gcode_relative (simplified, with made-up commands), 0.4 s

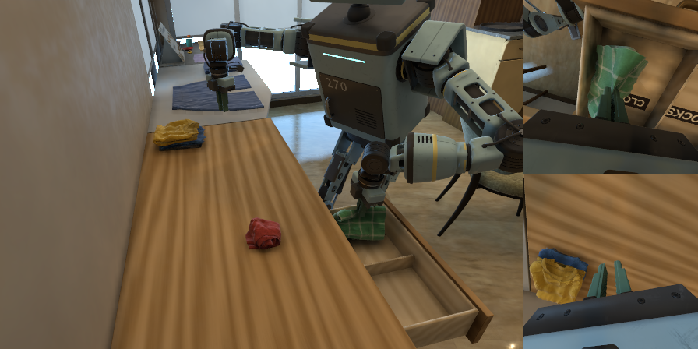R 427 -329 991, 0 0 -100, -8 100 0, 15. L 342 263 792, -5 -12 -99, 45 89 -13, 3. Base. Camera 1055 675 1445, -52 -65 -55, -77 64 -4

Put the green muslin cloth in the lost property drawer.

T2 G91 G1 X10.4 Y21.2 Z-14.4 A-1.0 B0.3 C-0.1 S3.3
